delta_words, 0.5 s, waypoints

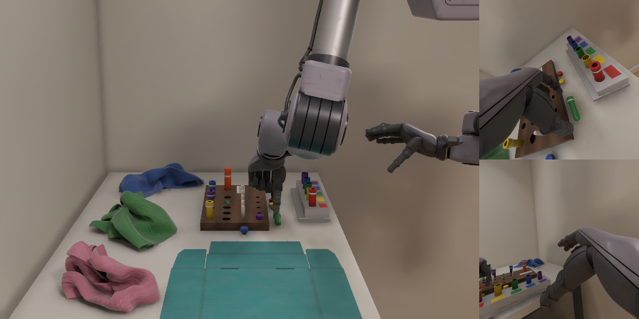R 360 401 1618, -89 44 -6, -36 -62 70, 96, tips 15 -12 123, 26 105 124, 5 106 125, -16 106 122, -40 102 103. L 78 482 1442, 0 100 0, 12 0 -99, 42, tips 15 -7 125, 24 -85 126, 5 -43 74, -11 -40 66, -27 -38 59. Base. Camera 533, 0 25 97, 100 0 0

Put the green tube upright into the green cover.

R right 0t500500500i500500500r500500500 L right 7 down 34 away 2 ccw 1t500500500i500500500m500500500r500500500l500500500 B500500500
